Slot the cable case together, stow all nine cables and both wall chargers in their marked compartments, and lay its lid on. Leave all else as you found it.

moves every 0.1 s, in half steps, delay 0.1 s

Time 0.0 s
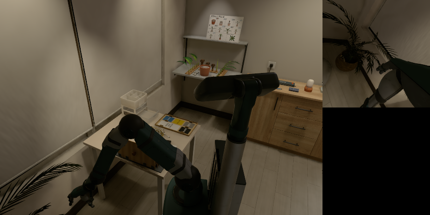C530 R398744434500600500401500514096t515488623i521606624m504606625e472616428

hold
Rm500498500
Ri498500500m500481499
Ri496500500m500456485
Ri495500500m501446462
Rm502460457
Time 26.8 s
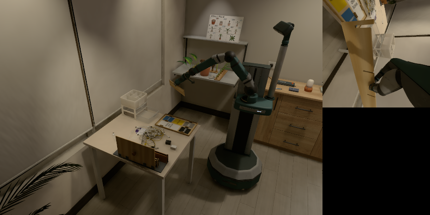C530 R539721754481572567409513460000t516538624i517553625m507544565e645633703

B475500500
B481500499
hold
hold
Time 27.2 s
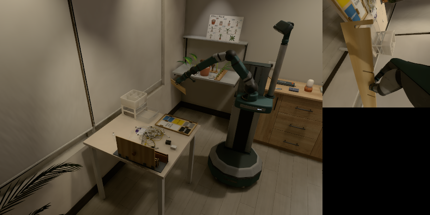C530 R543721762481572567409513460000t516538624i517553625m507544565e648633711

hold
hold
hold
hold
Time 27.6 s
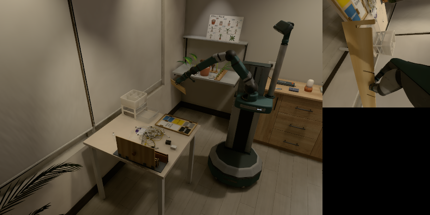C530 R543721762481572567409513460000t516538624i517553625m507544565e648633711

R493508450500492502500
R488516403500484504500
R485520377500480504500
R483520377500480504500t500505499
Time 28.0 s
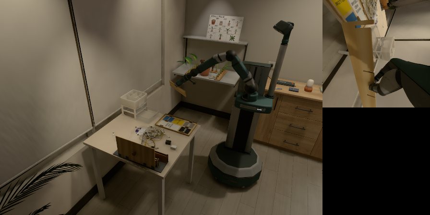C530 R541723749475571566412512454000t516538624i517553625m507544565e648632708

R483522377498480504500t500506498i501493497
R483522375499480506500t500508498i501492497m500501499
R483522373499480506500t500507498i501493498
R483522373498480504500t500508497i501492497m500501498
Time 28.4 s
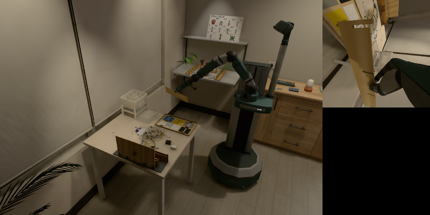C530 R537728724463570561419509442000t515538625i517553625m507545565e647631700

R483520375498480504500t501509497i502491497
R483520377498480504500t502510497i502490496
R484520381498480504500t502512496i502489495
R484520381498480504500i502488495
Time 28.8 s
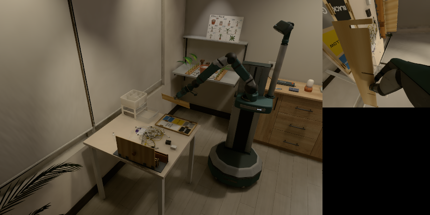C530 R534732699453569555428506431000t515538624i517552625m507545563e644633692

R484520383496482504500
R486518383496482504500t501511496i501491496
R486518383496482504500t502512496i501489495
R486518383498482504500
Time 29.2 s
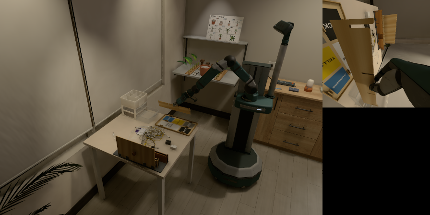C530 R530736676445569547438503422000t515539624i517552625m507545563e640637684

R484520383498482504500
R484522385496484504500
R488530399496486504500
R492542418498488504500
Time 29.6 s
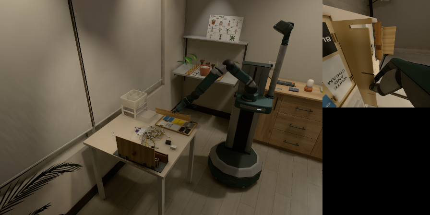C530 R526740653438568539447500415000t515539624i517552625m507545563e636642675

R495552452
R500558478t502511496i501490496
R501560494t502509497i501491497
R502558496500500500500t502505498i501495498
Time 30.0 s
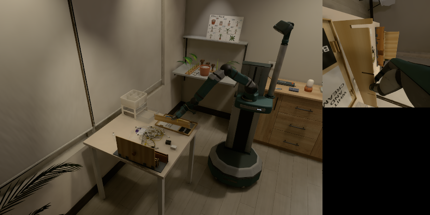C530 R525753645435567536451499413000t515539624i517552625m507545563e630652670

R502536498t502505499i501495498
Rm500499501
hold
Rm500499502
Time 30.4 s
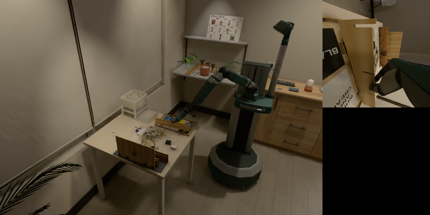C530 R526758644435567536451499413000t516538625i517553625m507545564e629655669

R500496500
R500470500
R500442500
R500426500t501506498
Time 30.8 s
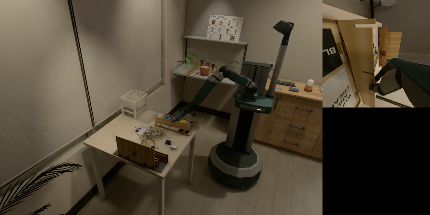C530 R525754644435567536451499413000t516538625i517553625m507544565e629653669

R500432500
R500456500
hold
hold
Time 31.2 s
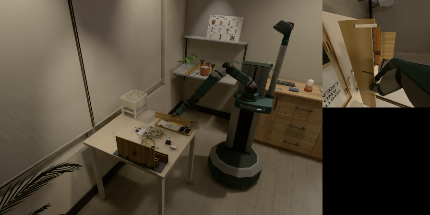C530 R526743644435567535451499413000t516538624i517553625m507544565e634646671

hold
B504500500
B517500500
B531500500
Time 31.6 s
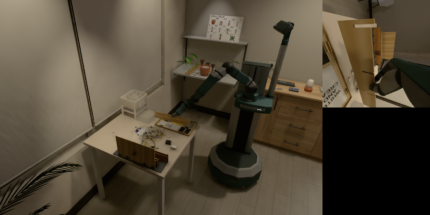C530 R525742644435567535451499413000t516538624i517553625m507544565e634646670

B540500500
B537500500
B524500500
hold
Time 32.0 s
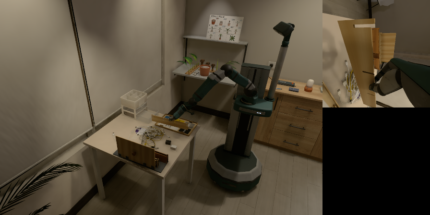C530 R519743630435567536451499413000t516538624i517553625m507544565e628646658

hold
hold
hold
R500500498
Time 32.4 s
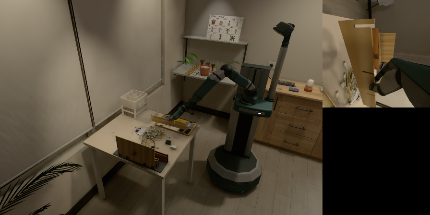C530 R519743629435567536451499413000t516538624i517553625m507544565e628646656

hold
hold
hold
R520496538500504504500
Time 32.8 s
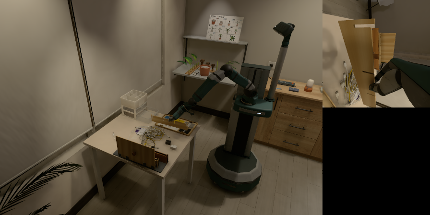C530 R519743629435567536451499413000t516538624i517553625m507544565e628646656

R540496572501508506500
R542512574501508506500
R527534549500506504500t501507498i501494498
R511552527500504502500t501508497i501492497m500501499
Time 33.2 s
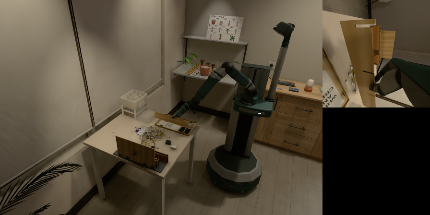C530 R525744641434565539447497415000t516538624i517553625m507544565e630642660

R503554514t501505498i501495498
R502552504
R500550500t501505499
R500532500m500499501
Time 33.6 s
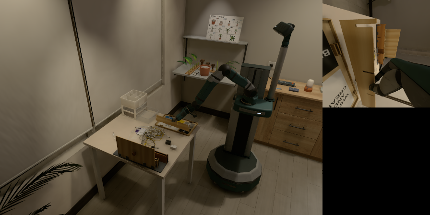C530 R526756643435565539446497416000t516538624i517553625m507545564e624649660

R500512500
hold
hold
R500504502
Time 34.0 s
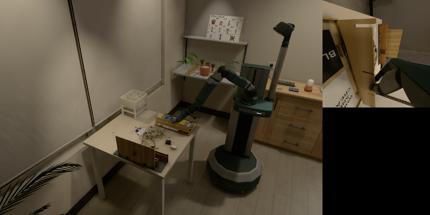C530 R526758643435564539446497416000t516538625i517553625m507544565e624650659

R502508504502500502500
R502512504
R502512502
R500510500
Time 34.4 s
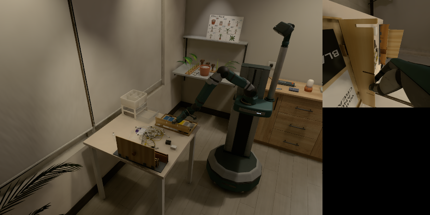C530 R526760644434564540446497416000t516538625i517553625m507544565e623651659

R500508498
R498504496
R497502492500498500500
R495502490
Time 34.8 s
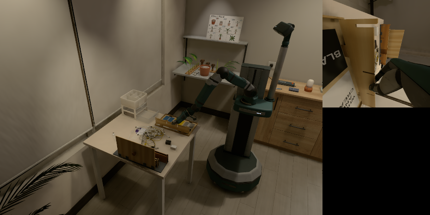C530 R526761643434564540447497416000t515538625i517553625m507544565e622652659

R495502490
R497500492
R497500492500498500500
R497500492
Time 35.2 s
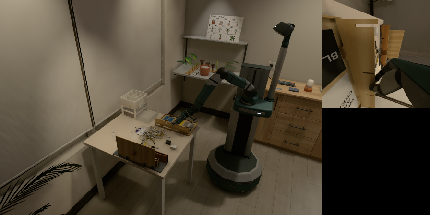C530 R525761642434564539447497415000t515538625i517553625m507544565e622652658

R497500494
R500500500
R503500506
R505500510500502500500
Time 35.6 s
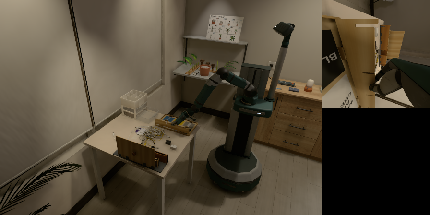C530 R525761641433564539448497415000t515538625i517553625m507544565e622653658

R505500512
R505500510
R503502506
hold
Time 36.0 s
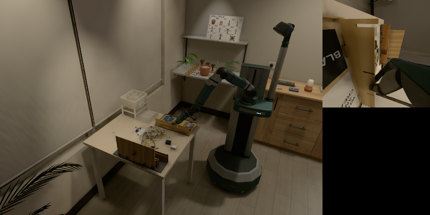C530 R526761643434564540447497415000t516538625i517553625m507544565e622652659

hold
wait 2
R498500502
R500502500
R502502500
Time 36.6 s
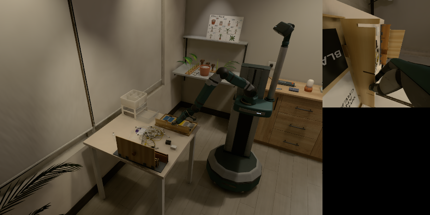C530 R526762643434564540447497415000t516538625i517553625m507544565e622653659

R504502498
hold
R502502500
R500504500
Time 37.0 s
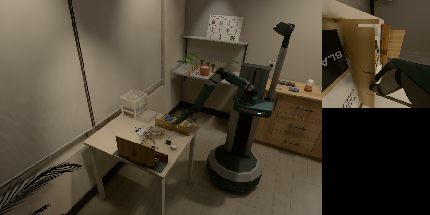C530 R526762643434564540447497415000t516538625i517553625m507544565e622653659

R500506500t502506498
R500506500t502507498i500494498m500500499
R500508500t502506498i500496499
R500508500
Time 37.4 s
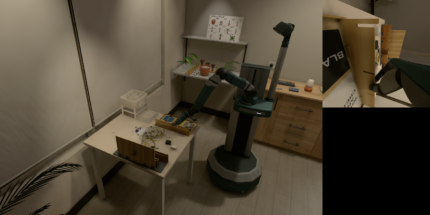C530 R526763643434564540447497415000t516538624i517553625m507544565e621653659

hold
Ri501494498
Rt502507498i501493497
Rt502509498i501492497m500501499
Rt502507498i501494498
Rt500502499i500498499m500499500
Rt500499500i500501500m500499501
Rt500497500i499503500
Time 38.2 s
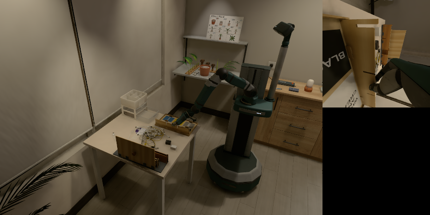C530 R526764643434564540447497415000t515537624i516554625m507544564e621654659

Rt501496500i500504500
hold
Rt500499500i499503500m500500502
Ri499503501m500499505
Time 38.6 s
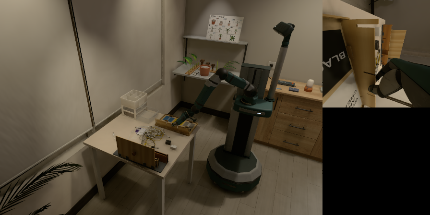C530 R526764643434564540447497415002t516534624i516557625m507544565e621654659

R500498500m500500504
R500494500
R500490500m500500502
R500480500
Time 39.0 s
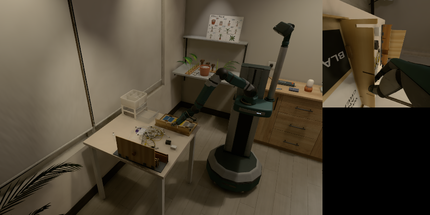C530 R526763643434564540447497415003t515534624i516560626m507544569e621654659

R500468502m499500502
R500448502m499500502
R498428498m500500502
R493414491m500500502
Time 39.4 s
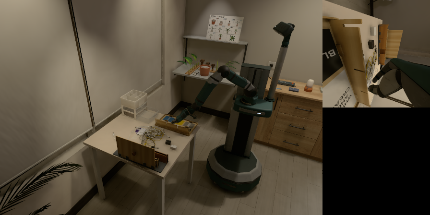C530 R526755643434563540447497415002t515534624i516560626m506543572e624649659

R482414478498498502500m500500502
R461442452498494504500
R440478428499490506500
R431506415499490506500
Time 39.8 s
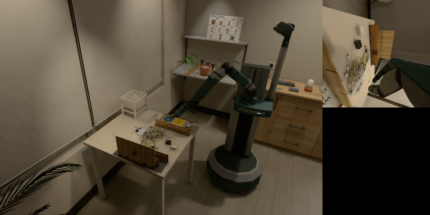C530 R521741636431563537449496414002t515534624i516560626m506543574e629643659

R431512411497490506500
R433514412497490508500
R435516412497490508500
R435516412497492508500
